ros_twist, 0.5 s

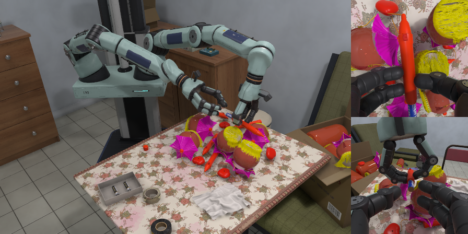R 592 549 900, 50 78 -38, 84 -55 0, 28, tips 0 -26 176, 15 25 178, -15 25 178. L 652 634 854, 10 -25 -96, 84 -50 22, 14, tips 0 18 157, 15 -19 159, -15 -18 160. Camera 1801 545 1562, -86 -13 -50, -10 99 -8

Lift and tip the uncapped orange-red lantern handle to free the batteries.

right_twist: {linear: {x: 0.008, y: 0.012, z: -0.008}, angular: {x: 0.00, y: 0.00, z: 0.00}}
right_gripper: {position: 0.029}
right_thumb: {thumb_x: 0.000, thumb_y: 0.000, thumb_z: 0.000}
right_index: {index_x: 0.000, index_y: 0.000, index_z: 0.000}
right_middle: {middle_x: 0.000, middle_y: 0.000, middle_z: 0.000}
left_twist: {linear: {x: 0.000, y: 0.000, z: 0.000}, angular: {x: 0.00, y: 0.00, z: 0.00}}
left_gripper: {position: 0.000}
left_thumb: {thumb_x: 0.000, thumb_y: 0.000, thumb_z: 0.000}
left_index: {index_x: 0.000, index_y: 0.000, index_z: 0.000}
left_middle: {middle_x: 0.000, middle_y: 0.000, middle_z: 0.000}
